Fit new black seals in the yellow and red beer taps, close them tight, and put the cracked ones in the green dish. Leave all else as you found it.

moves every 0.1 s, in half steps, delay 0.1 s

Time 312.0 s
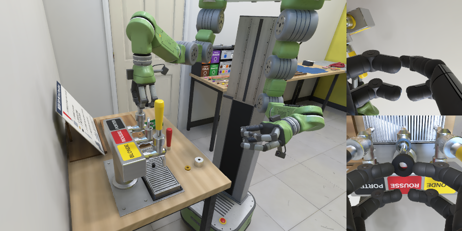C527 R477572408500600501546501411020t519481632i518518632m482512630r482489630e516534470 L555578363409516461532466412000t500500646i518489608m482489608r482511608e619586463

R498540504497500500500
R500530503
R500520503
R501512502
R500510503
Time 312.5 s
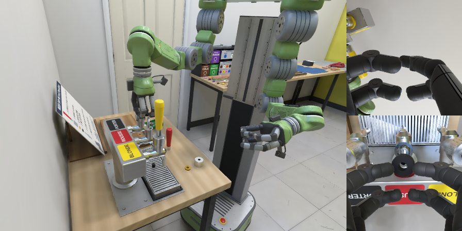C527 R477581408500600500546500411020t519481632i518517632m482512630r482489630e516540472 L555578363409516461532466412000t500500646i518489608m482489608r482511608e619587463

R501510504
R501510504
hold
R501502502
hold
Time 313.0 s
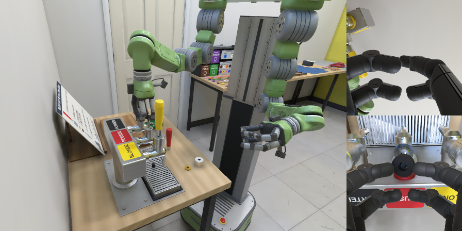C527 R477584408500600500546500411020t519481632i518518632m482512630r482489630e516541472 L555578364409516461532466412000t500500646i518489608m482489608r482511608e619587463

hold
Rt500502499i500497499
Rt500501500i500499500
Rt500499500i500501500
Ri500502500m500502500r500498500
Rt500498500i500503500m500503500r500497500
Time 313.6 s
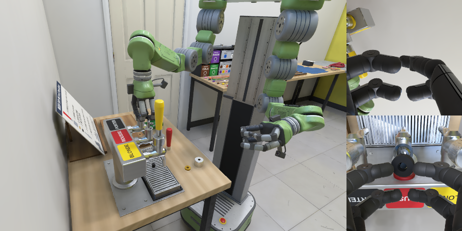C527 R477584408500600500546500411022t518481631i518518632m482512630r482489630e516541472 L555578363409516461532466412000t500500646i518489608m482489608r482511608e619587462

Rt500497500i500503500m500504500r500496500
Rt500494500i500505500m500508500r500492500
Ri500504499m500509500r500491500
R501498504t500499499i500502499
hold
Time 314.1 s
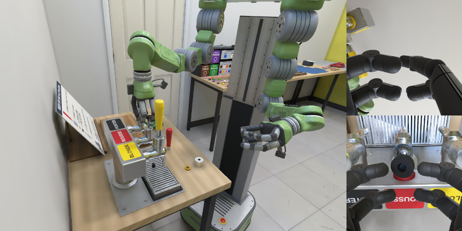C527 R477584408500600500546500411033t518475631i518523631m482521630r482480630e516542472 L555578363409516461532466412000t500500646i518489608m482489608r482511608e619587463

hold
Rt500501500
R500498503
R500492503
R501486504
R501484504
R504486505
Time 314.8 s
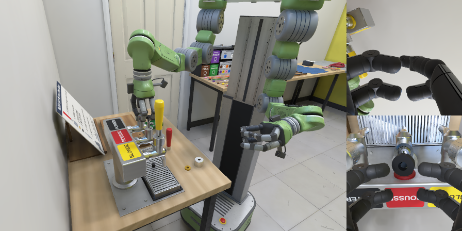C527 R477583408500600500546500411031t518477631i518523631m482523630r482477630e516541472 L555578363409516461532466412000t500500646i518489608m482489608r482511608e619587463

hold
R501496504
R500498503
hold
Rt500503500i500497500m500497500r500502500
Rt500505500i500495500m500495500r500505500
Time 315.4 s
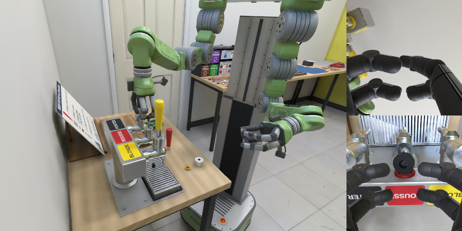C527 R477581408500600500546500411031t518477631i518523631m482523630r482478630e516540472 L555578363409516461532466412000t500500646i518489608m482489608r482511608e619587463

Ri500495500
Rt500503500i500495500m500495500r500505500
Rt500502500i500495500m500495500r500504500
Rt500503500
Rt500503500
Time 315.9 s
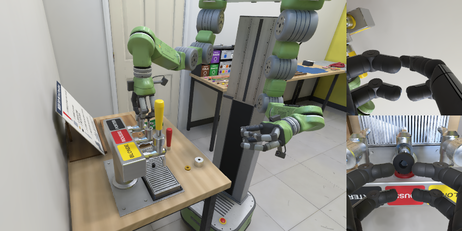C527 R477581408500600500546500411017t518483631i518516631m482516630r482484630e516540472 L555578363409516461532466412000t500500646i518489608m482489608r482511608e619587463

Rt500501499i500497498m500497499r500503499
Rt500501500i500499500m500500501r500501501
R500502503t500501499i500498499m500498499r500502499
R500508503t500501501i500501501m500501501r500499501
R500512503t500501500m500501500
R501514502
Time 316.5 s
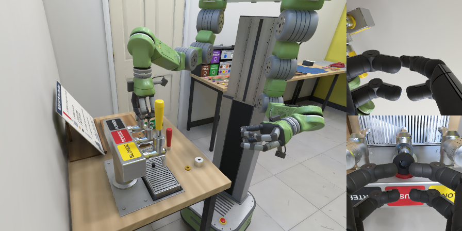C527 R477582408500600500546500411012t518485630i518513630m482513630r482486630e516540472 L555578363409516461532466412000t500500646i518489608m482489608r482511608e619587463

R501514502
R501518504
R501524504t500499501
R501530504t500499502
R500534503i500501502
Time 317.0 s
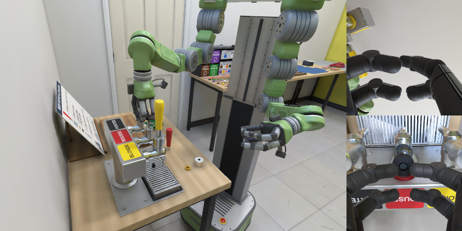C527 R477585408500600499546499411011t518486629i518514629m482515630r482485631e516542472 L555578364409516461532466412000t500500646i518489608m482489608r482511608e619587462

R499538506
R499540506t500498503i500502503
R501538504
R501534504
R501530504t500498504i500502504
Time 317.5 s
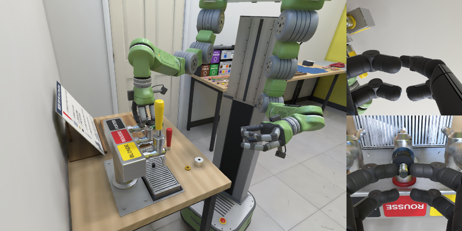C527 R477590408500600500546499411011t518486629i518514629m482515630r482485631e516545472 L555578364409516461532466412000t500500646i518489608m482489608r482511608e619587462

R502528506i500503504
R502526506i500503504
Rt500497504i500503504
hold
hold
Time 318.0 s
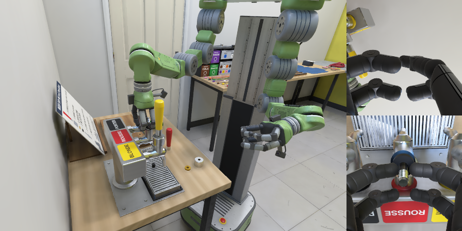C527 R477593408500600499546499411011t518487630i518514630m482515630r482485631e516547472 L555578364409516461532466412000t500500646i518489608m482489608r482511608e619587462

R501504504i500504504
R501494504t500493503i500507503m500503500r500497499
R501486504t500485504i500514503m500508500r500492500
R501484504t500484501i500516501m500510500r500490500
R503486503t500492498i500508498
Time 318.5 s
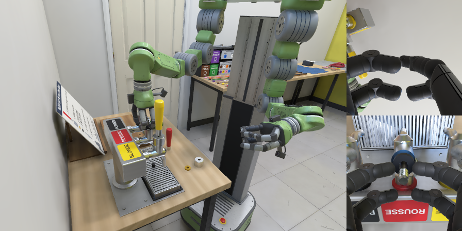C527 R477592408500600500546500411025t518479634i518520633m482518630r482483630e516546472 L555579363409516461532466412000t500500646i518489608m482489608r482511608e619587462

Rt500501497i500500497
hold
Rt500503499
R500496503
R500476503i500499500
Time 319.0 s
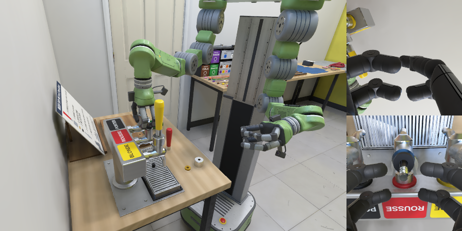C527 R477591408500600500546500411036t518474631i518526631m482525631r482475631e517546472 L555578364409516461532466412000t500500646i518489608m482489608r482511608e619587463

R501454504
R509440508
R523442515e511464507 Le500498497
R553468529e533476527 Le502498496
R581498544e552496550 Le502500499
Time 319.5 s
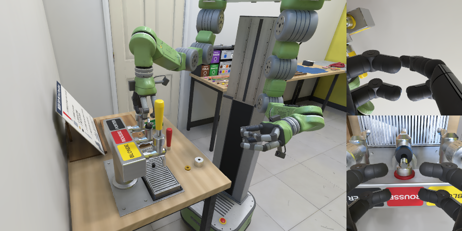C527 R480579409500600499546499411034t518475631i518525631m482525631r482475631e520539475 L555578363409516461532466412000t500500646i518489608m482489608r482511608e619586463

R596534553e561528561
R595562551e560548562
R577592540e547568550 Le502500499
R559614524
R548624507502500499500
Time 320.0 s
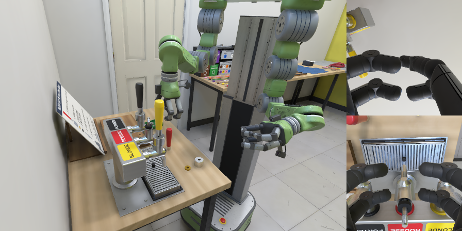C527 R501590420499600499546500411034t518475631i518525631m482525631r482475631e532548488 L555578364409516461532466412000t500500646i518489608m482489608r482511608e619587462

R546626496
R548616492
R551606489
R546586490
R540568492
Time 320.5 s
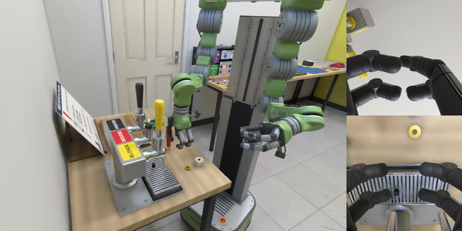C527 R513621419500600501546501411034t518475631i518525631m482525631r482475631e538565491 L555579363409516461532466412000t500500646i518489608m482489608r482511608e619587462

R527544495
R519530497
hold
R501504502
hold
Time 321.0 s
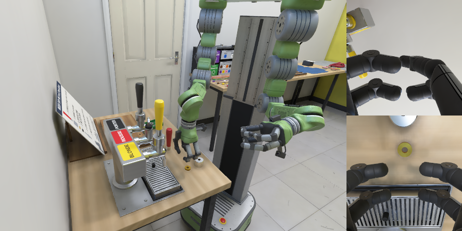C527 R520632417500600500546500411034t518475631i518525631m482525631r482475631e540569491 L555578363409516461532466412000t500500646i518489608m482489608r482511608e619587462

hold
R501520502
R501544502
R501560502
R500560503
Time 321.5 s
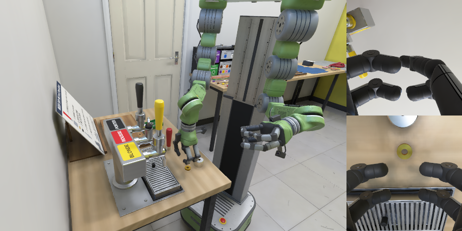C527 R520637417500600500546500411034t518475631i518525631m482525631r482475631e540570491 L555578364409516461532466412000t500500646i518489608m482489608r482511608e619587462

R500552503
R500540503
R501528502
R500520503
R500514503
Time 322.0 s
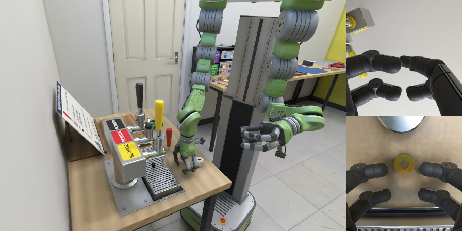C527 R520649417500600500546500411034t518475631i518525631m482525631r482475631e539572490 L555578363409516461532466412000t500500646i518489608m482489608r482511608e619587462

R501512504
R501506502
hold
hold
hold
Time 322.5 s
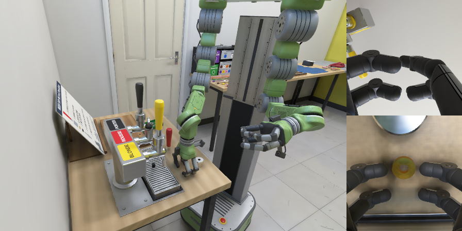C527 R520652417500600500546500411034t518475631i518525631m482525631r482475631e539572489 L555578363409516461532466412000t500500646i518489608m482489608r482511608e619587462

Rt500505500i500494500m500494500r500506500
R500500503t500511500i500489500m500489500r500511500
Rt500502499i500497499m500497499r500503499
Rt500497500i500500499m500499500r500501500
Ri500500499m500497500r500503500
Rt500501499i500496499m500496499r500504499
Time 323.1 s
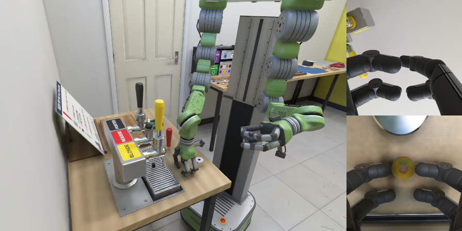C527 R520652417500600500546500411026t518478631i518520630m482519630r482481630e539572489 L555578363409516461532466412000t500500646i518489608m482489608r482511608e619587462

R500500503t500504498i500492498m500493497r500507497
R500502503t500505498i500492497m500493497r500507497
Ri500493498
Rt500505499
hold
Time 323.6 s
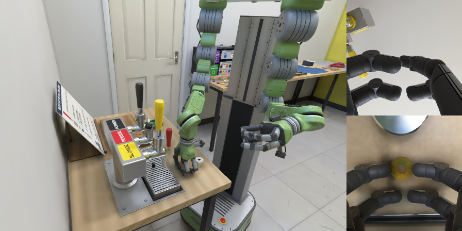C527 R520652417500600500546500411021t518479630i518517630m482510627r482490628e539572489 L555578363409516461532466412000t500500646i518489608m482489608r482511608e619586462

Rm500499500
R500502503
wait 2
R500494503
R500490503
R501486502
R501486502t500506498i500491497m500498500r500503500
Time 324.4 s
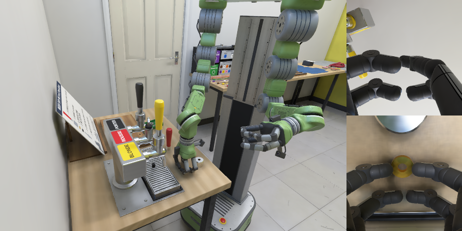C527 R519651417500600500546500411020t518480630i518516630m482509627r482490628e539572490 L555579363409516461532466412000t500500646i518489608m482489608r482511608e619587462

R501482502
R500482503
R500484503
R500486503t500505498i500493497m500501501r500499501
Rt500504498i500494497m500502501r500498501
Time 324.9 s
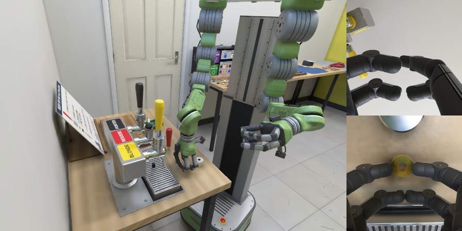C527 R520647417500600500546500411020t518481631i518516631m482508628r482493628e540572490 L555578363409516461532466412000t500500646i518489608m482489608r482511608e619587462

Rt500503499i500494498m500503502r500497502
Ri500495498
R501498502r500498501
Ri500496498m500501501
Rr500499500
Rt500502498m500501500
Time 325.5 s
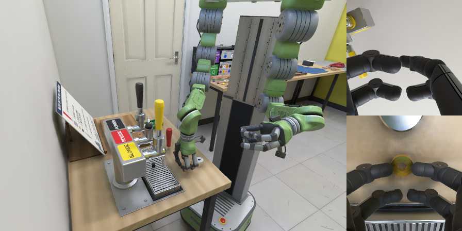C527 R520647417500600500546500411020t518480632i518516631m482511630r482489630e540572490 L555578363409516461532466412000t500500646i518489608m482489608r482511608e619587462

Rt500502499m500501500r500499500
Ri500497498
Rt500503499i500495498r500501500
Rt500504498i500494497m500498499r500502499
Rt500505498i500493497m500497499r500503499
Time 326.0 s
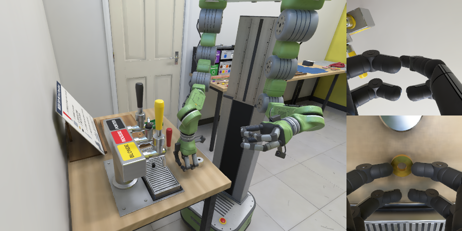C527 R520647417500600500546500411020t518480632i518516631m482511630r482489630e540572490 L555578363409516461532466412000t500500646i518489608m482489608r482511608e619587462

R500486500
R500464500i500494497r500501500
R497440503t500504498i500495497m500501500r500499500
R493424504t500503498i500495498r500498501
R481406503i500496498m500502501
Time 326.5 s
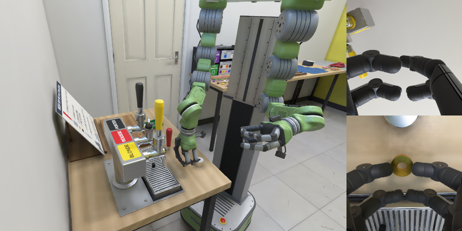C527 R519638417500600500546500411020t518480632i518516631m482509629r482491629e540571491 L555578363409516461532466412000t500500646i518489608m482489608r482511608e619587462

R466390500r500498501
R454380502
R447376502m500501500
R443378503t500502499
R437380503m500501500
